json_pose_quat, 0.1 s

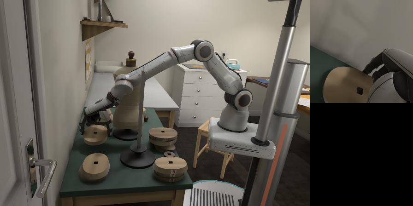R 758 314 73, 0 -4 -100, 98 20 -1, 78, tips 21 -1 177, 22 133 178, 9 63 94, -14 60 83, -31 57 76. Base. Camera 289 1287 608, 17 -93 -32, -98 -21 8
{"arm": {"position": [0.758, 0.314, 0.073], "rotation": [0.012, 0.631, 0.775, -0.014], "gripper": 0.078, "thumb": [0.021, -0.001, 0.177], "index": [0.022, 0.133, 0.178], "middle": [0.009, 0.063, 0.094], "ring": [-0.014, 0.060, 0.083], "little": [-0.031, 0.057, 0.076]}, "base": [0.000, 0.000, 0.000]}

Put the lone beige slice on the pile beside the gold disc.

{"arm": {"position": [0.740, 0.309, 0.108], "rotation": [0.018, 0.571, 0.819, -0.043], "gripper": 0.063, "thumb": [0.022, 0.032, 0.177], "index": [0.023, 0.100, 0.178], "middle": [0.009, 0.063, 0.092], "ring": [-0.014, 0.060, 0.082], "little": [-0.030, 0.058, 0.075]}}
